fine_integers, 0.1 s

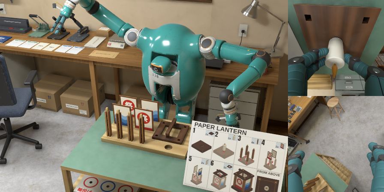R 405 -522 525, 59 -29 -75, -68 -68 -28, 126, tips 0 -75 146, 12 74 147, -12 74 147. L 400 501 91, -1 32 -95, -100 -2 0, 29, tips 0 23 145, 12 -22 146, -12 -24 146. Base. Camera 1931 698 1221, -78 -36 -51, -40 91 -3
40476,-52228,52517,26457,-12607,11070,12610,0,-7490,14558,1152,7365,14673,-1151,7365,14673,39972,50081,9109,-20655,20294,3365,2919,0,2310,14488,1151,-2227,14601,-1152,-2410,14642,0,0,0

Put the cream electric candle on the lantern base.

40484,-52229,52515,26459,-12608,11071,12610,0,-7487,14560,1152,7360,14675,-1151,7360,14675,39972,50081,8309,-20649,20302,3372,1434,0,893,13983,1151,-1125,14295,-1151,-1110,14241,0,3,0
